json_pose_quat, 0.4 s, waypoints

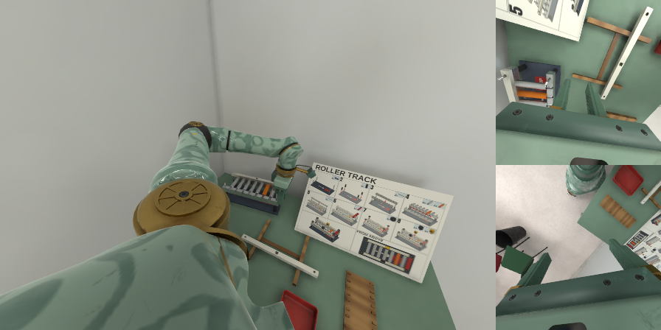R 381 -161 1327, 0 0 -100, 0 100 0, 110. L 362 499 968, 0 0 -100, -71 -71 0, 29. Base. Head 72 32. Camera 87 86 1417, 27 81 -53, 95 -31 0
{"right": {"position": [0.381, -0.161, 1.327], "rotation": [0.000, -0.001, -1.000, 0.000], "gripper": 0.110}, "left": {"position": [0.362, 0.499, 0.968], "rotation": [0.001, 0.924, -0.383, -0.002], "gripper": 0.029}, "base": [0.000, 0.000, 0.000], "head": [1.252, 0.553]}

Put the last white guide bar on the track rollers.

{"right": {"position": [0.380, -0.160, 1.318], "rotation": [0.000, 0.000, -1.000, 0.000]}, "left": {"position": [0.361, 0.500, 0.959], "rotation": [0.000, 0.924, -0.383, -0.001]}, "head": [1.239, 0.555]}
